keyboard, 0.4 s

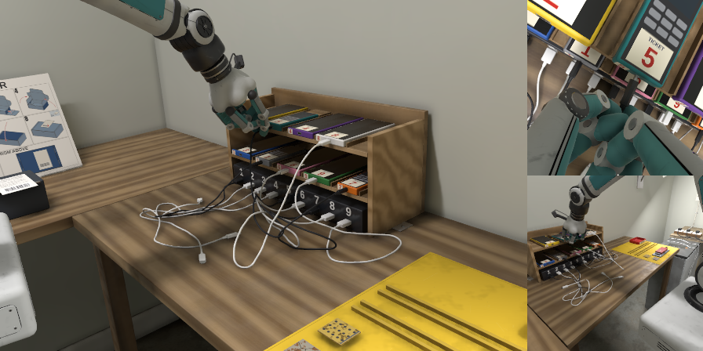R -34 285 1064, 43 86 26, 34 12 -93, 5, tips 0 -5 139, -21 7 89, 7 9 148, 15 2 113, 9 -6 116. Base. Camera 459, -2 34 94, 100 7 0

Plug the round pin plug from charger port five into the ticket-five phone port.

> d2 r1 w2 k1 l1 x5 thumb 0 0 3 middle 2 6 1
